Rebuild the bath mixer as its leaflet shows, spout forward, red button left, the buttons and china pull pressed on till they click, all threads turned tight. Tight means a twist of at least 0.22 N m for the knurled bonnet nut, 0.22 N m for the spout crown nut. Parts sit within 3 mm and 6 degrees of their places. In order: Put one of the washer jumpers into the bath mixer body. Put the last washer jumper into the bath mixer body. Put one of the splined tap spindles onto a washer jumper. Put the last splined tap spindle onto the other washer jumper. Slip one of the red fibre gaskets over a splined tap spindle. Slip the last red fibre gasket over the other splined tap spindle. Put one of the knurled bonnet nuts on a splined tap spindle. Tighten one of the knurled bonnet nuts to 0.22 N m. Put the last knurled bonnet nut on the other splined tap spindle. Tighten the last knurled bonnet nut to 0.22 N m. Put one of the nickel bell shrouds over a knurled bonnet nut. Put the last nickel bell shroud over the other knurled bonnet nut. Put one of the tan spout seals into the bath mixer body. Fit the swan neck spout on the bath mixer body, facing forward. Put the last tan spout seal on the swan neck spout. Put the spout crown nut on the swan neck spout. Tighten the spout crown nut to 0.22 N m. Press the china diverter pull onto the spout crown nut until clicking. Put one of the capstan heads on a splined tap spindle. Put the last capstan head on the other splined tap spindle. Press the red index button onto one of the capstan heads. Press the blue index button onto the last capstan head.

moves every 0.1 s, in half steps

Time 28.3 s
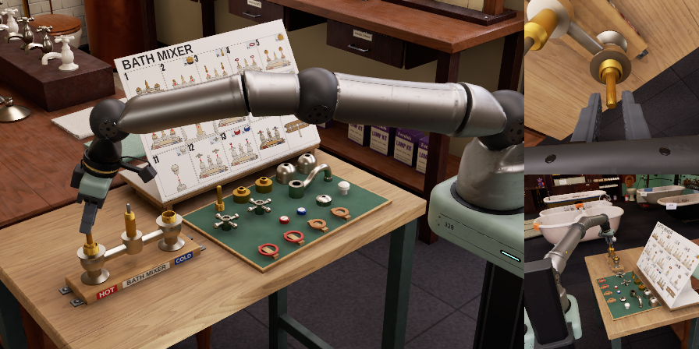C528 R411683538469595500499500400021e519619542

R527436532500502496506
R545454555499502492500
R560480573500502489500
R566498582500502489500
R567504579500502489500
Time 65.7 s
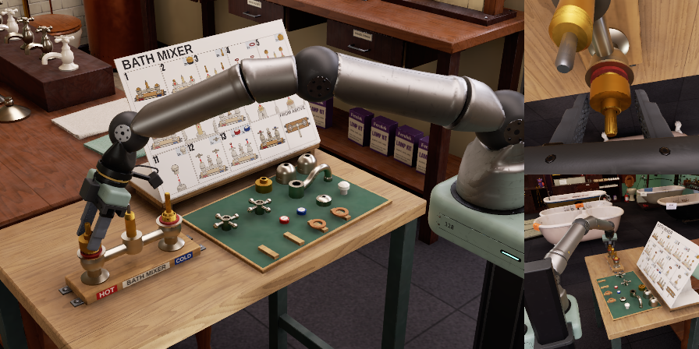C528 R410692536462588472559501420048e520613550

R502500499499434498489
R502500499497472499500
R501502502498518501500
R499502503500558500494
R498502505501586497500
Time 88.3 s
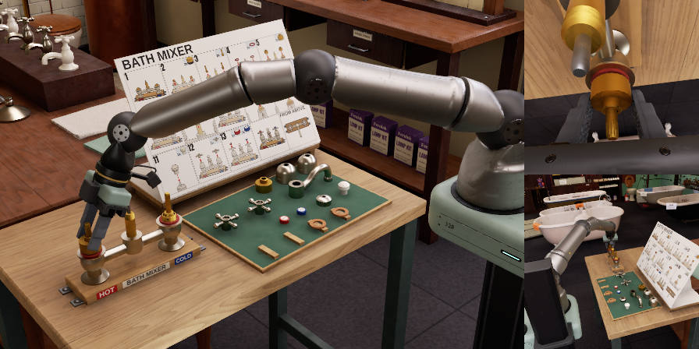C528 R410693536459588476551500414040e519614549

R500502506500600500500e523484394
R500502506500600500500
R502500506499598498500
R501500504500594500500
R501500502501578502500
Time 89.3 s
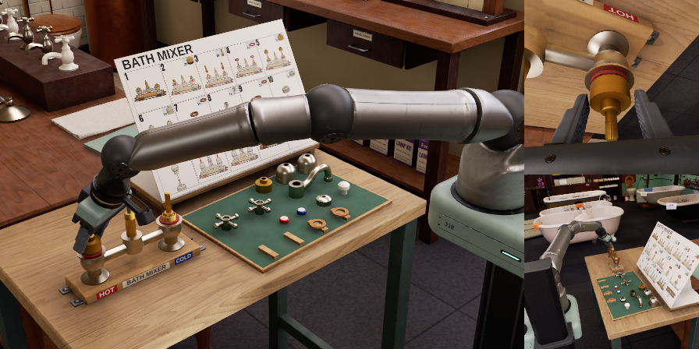C528 R410693538456589516465500406047e523620526

R499500496500408500500
R500500496500404500500
R503498497500400500500
R502498495500400500500e476530593
R501500497497414499500
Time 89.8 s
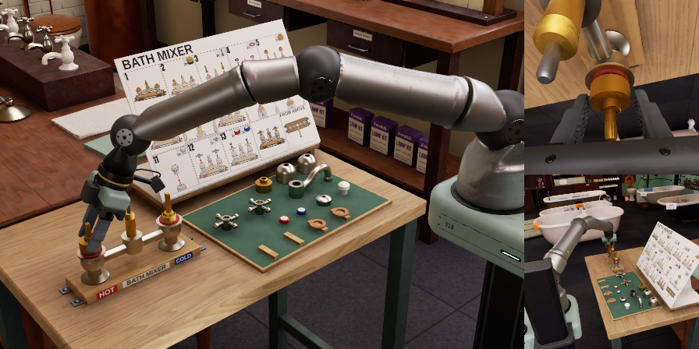C528 R410693536460588475554501416048e519614549

R502502499497436499489
R501500504500476500500
R501500502500522500500
R499500503500562500500
R500502504500588500494
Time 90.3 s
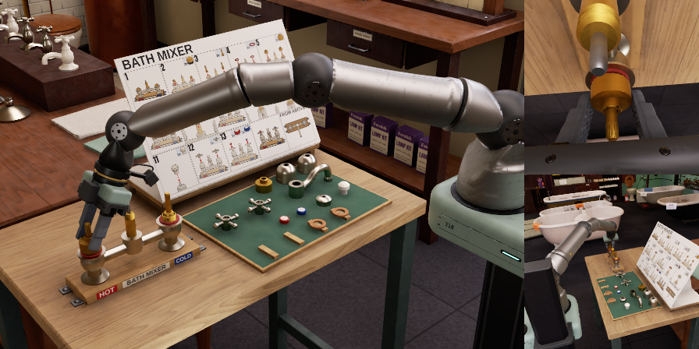C528 R410693536461588473558500418040e519615551

R500502506500598500500
R500502506499598498500
R502500506499598498500
R501500504502598499500
R501498504500588500500
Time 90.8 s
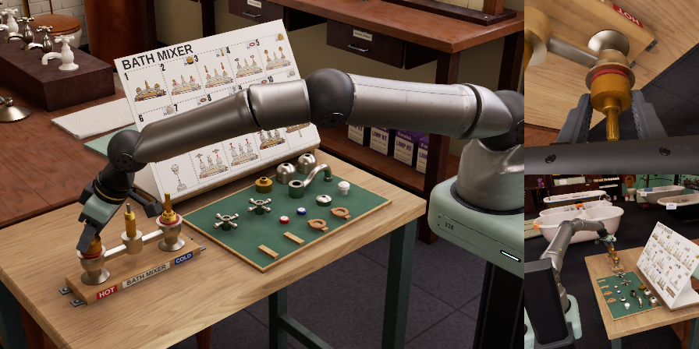C528 R409693538456589515468500405040e523619527

R501498502501568502500
R500500500501544502500
hold
R499500498500504500500
hold
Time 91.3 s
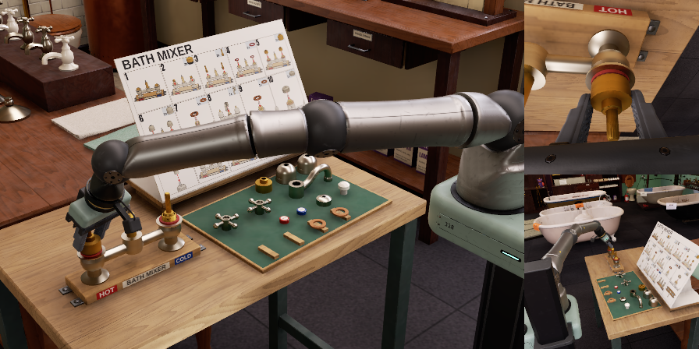C528 R410693538463588529438500422040e521630528

hold
R499498496500478500510
R499500496500454500508e519446478
R499500496500432500500
R500500496500416500500
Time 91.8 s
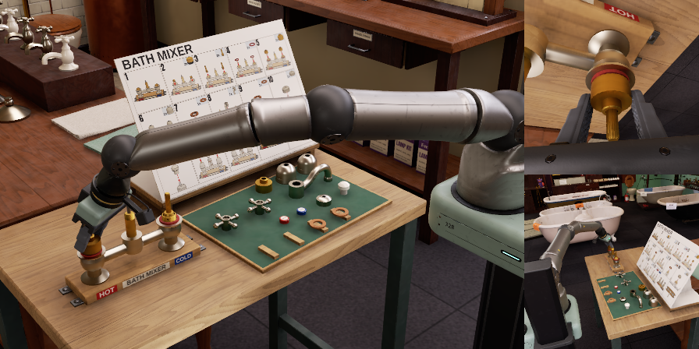C528 R409693538456588516466500406042e523620526

R500500496500408500500
R500498496500404500500
R500500496500402500500
R500498496500400500500
R501498497500412500500
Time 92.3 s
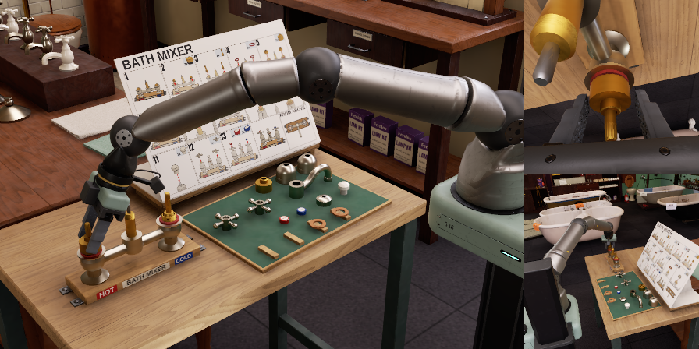C528 R410693536460588475554501416048e519614550

R503500501497436499488
R503502501497478499500
R501502502500522500500
R500502504500560500500
R500502504500588500494e525438422
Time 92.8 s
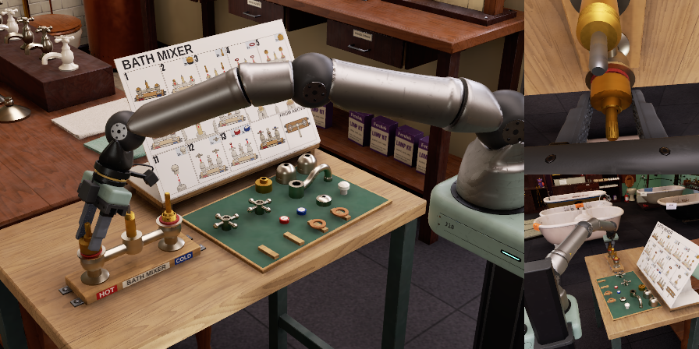C528 R409693536461588472558500419041e519615552

R500502506501598497500
R502502506501600497500
R502500506500598500500
R502500506500594500500
R501500504500586500500
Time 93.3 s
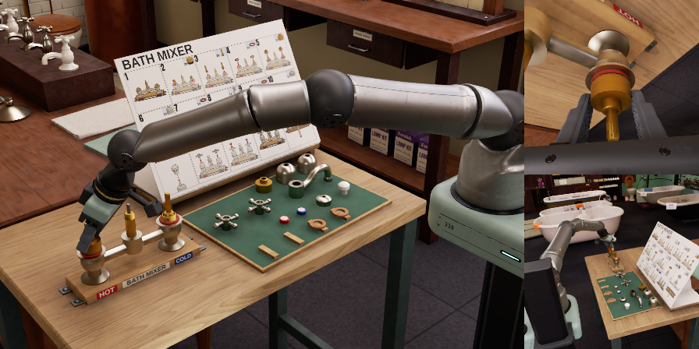C528 R409693538456589514470500405041e523619527

R501498502501568502500
R500498500501536502510
R497498499501492502507
R497500497501452502500
R499500498500426500500
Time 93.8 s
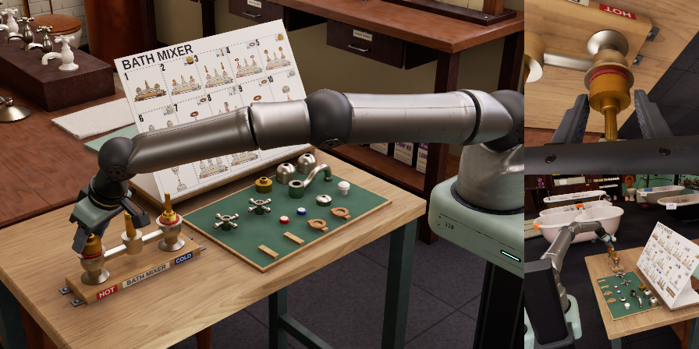C528 R409693538458588520457500410047e523623526

R501500497500412500500
R500500496500406500500e493448576
R502500495500402500500
R500500496500400500500
R499498498500404500500
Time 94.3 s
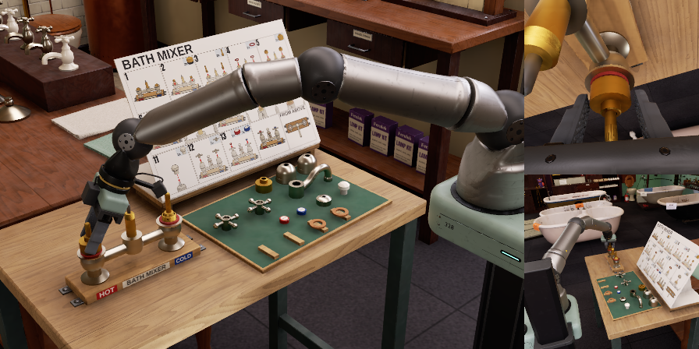C528 R410693536458588480544500410047e520613547

R502498499499422498500
R502500499497450499489
R501502502498494501500
R501502502500538500500
R500502504502574499500
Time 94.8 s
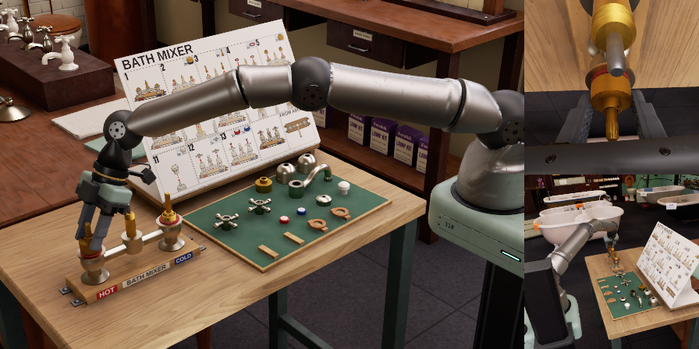C528 R410693536464588469565500424040e518618553

R500502504500594500500
R500502506500600500494e524482396
R500500506499598498500
R502500506499596498500
R501498504500594500500
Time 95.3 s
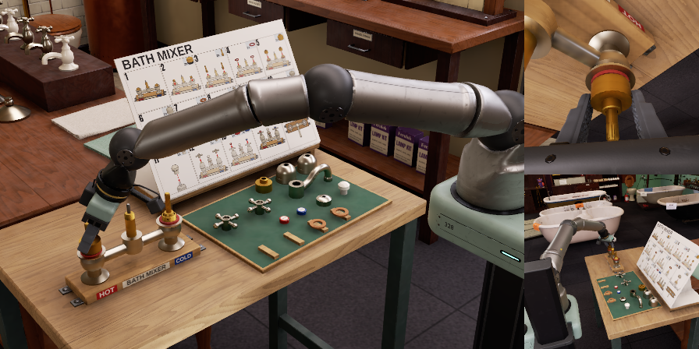C528 R409693538455589509480500402040e523617529

R501498502501580502500
R501498502501558502510
R500498500499518503507
R499500498501474502500
R499500496500440500500
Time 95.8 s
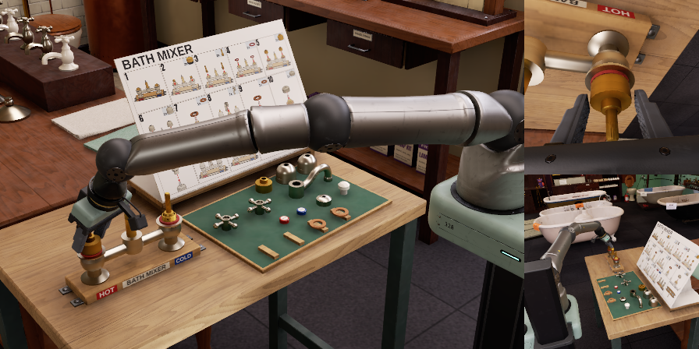C528 R410693538460588524450500414047e522625525

R499500496500418500500
R499500498500408500500
R500500496500404500500e488460584
R500500496500402500500
R502500495499400498500
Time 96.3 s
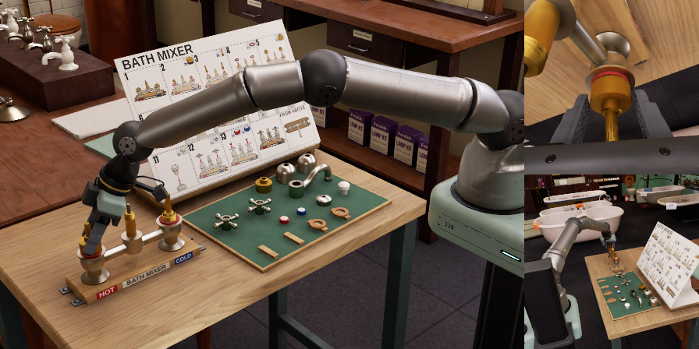C528 R410694536456588485533501406047e521612543

R501498497497410499500
R502500499498430501500
R503500501500468500489
R499500503500514500500
R499500503500554500500
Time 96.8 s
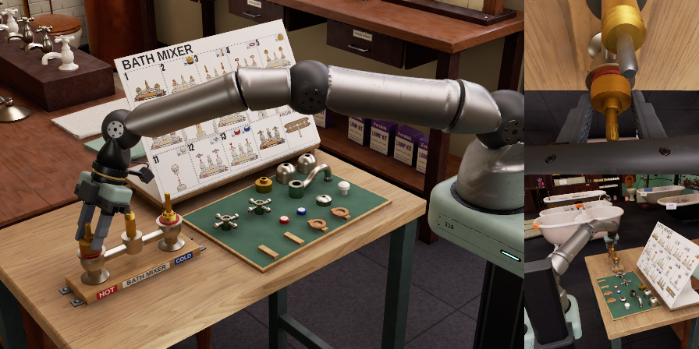C528 R410693536466588467570500429040e517620554

R497500503500584500500
R500500504500596500495
R500500504500598500500
R500500506498598501500
R500500504498596501500
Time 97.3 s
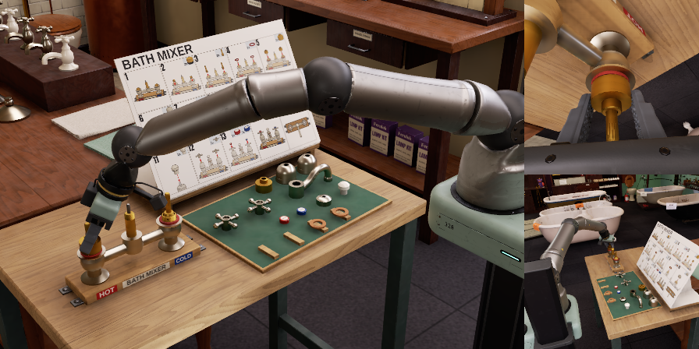C528 R410694537453588505490500400039e523614531

R500498504500588500500
R499498503501572502500
R500498500501550502500
R500500500501524502500
R499500498501508502500
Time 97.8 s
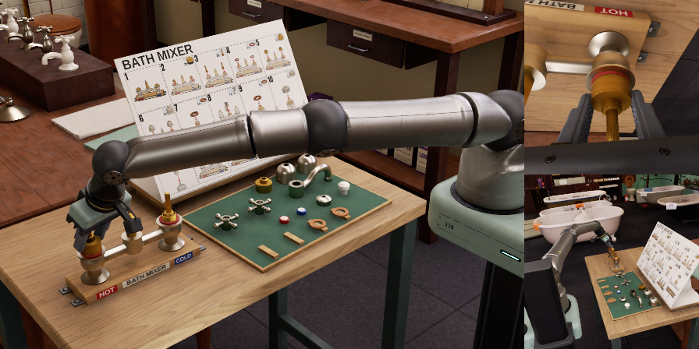C528 R410693538463588529438500422039e521630527

hold
hold
R497500499500478500510
R497500497500454500509
R499500496500432500500e511432500
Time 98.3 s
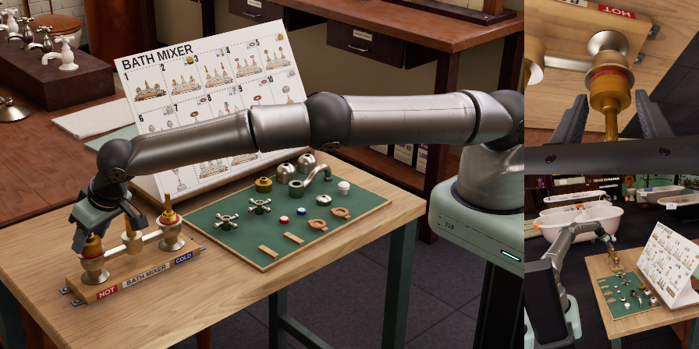C528 R409694538459588523452500412048e522624526

R500500496499416498500
R501500497500408500500
R501500497500404500500
R500498496499402498500
R500498496499400498500
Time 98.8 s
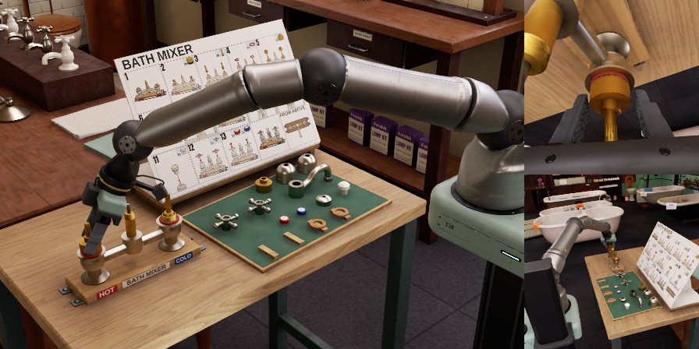C528 R410694536457589483536500407048e521612544

R502500499498412501500
R502500499498434501488
R501500502500476500500
R499502503499524498500
R499502503499562498500e519442450
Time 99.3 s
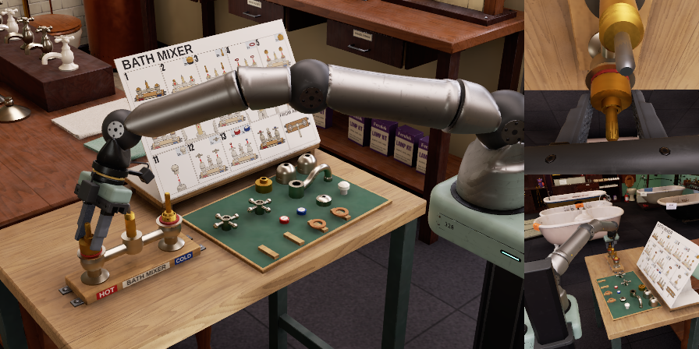C528 R410693536466588468569500427040e517620554

R500502504500588500500
R500502506500598500494
R500502506500598500500
R502500506500596500500
R501500504500594500500
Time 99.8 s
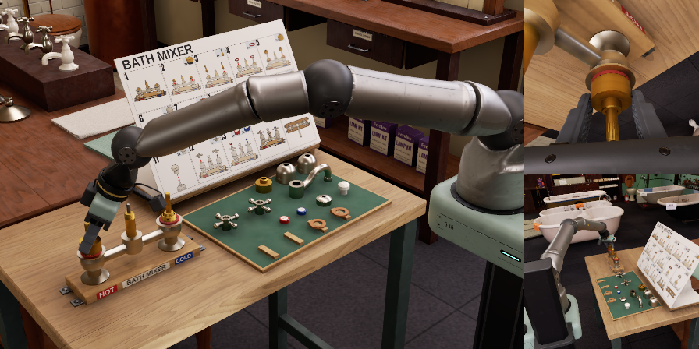C528 R409694538453588506487500401040e523615530

R501500504500586500500
R501498502500568500500
R500500500501536502510
R499500498501492502507
R499500496500452500500
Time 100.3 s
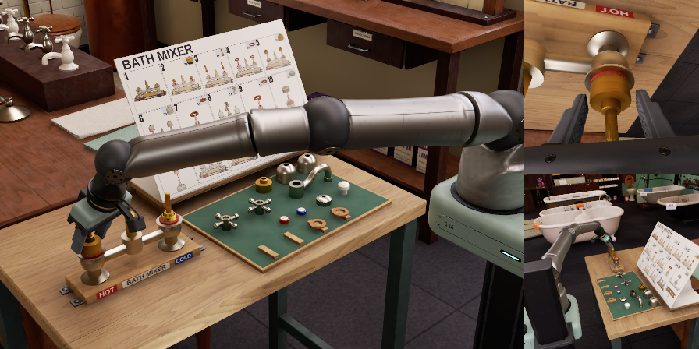C528 R410694538460588525446500416048e522627526

R499500498500424500500
R501500497500412500500
R500500496500406500500
R500500496500402500500e483476595
R500498496499400498500
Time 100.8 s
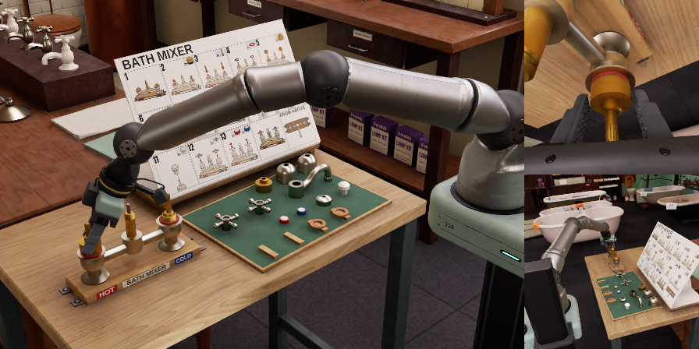C528 R410694537455588488526500403047e521611541

R500498496499402498500
R502500499498422501500
R503502501498450501460
R500500500500496500460
R499502503500538500460
